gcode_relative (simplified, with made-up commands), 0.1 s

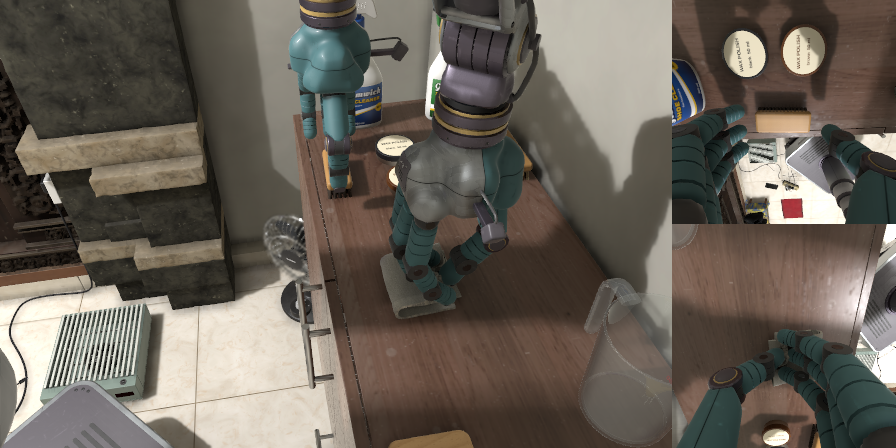R 604 -503 52, -3 3 -100, -71 70 4, 2, tips 0 -13 232, 37 1 233, 0 17 236, -37 1 233. L 739 -216 75, 0 1 -100, -74 -67 0, 131, tips 0 81 232, 37 -78 235, 0 -78 235, -37 -78 234. Camera 97 -714 631, 58 46 -67, 59 -81 -4

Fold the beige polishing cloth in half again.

T1 G91 G1 X-3.3 Y2.9 Z5.6 A-0.4 B-0.8 C0.0 S0.0
T2 G91 G1 X0.0 Y0.0 Z0.0 A0.0 B0.0 C0.0 S131.7
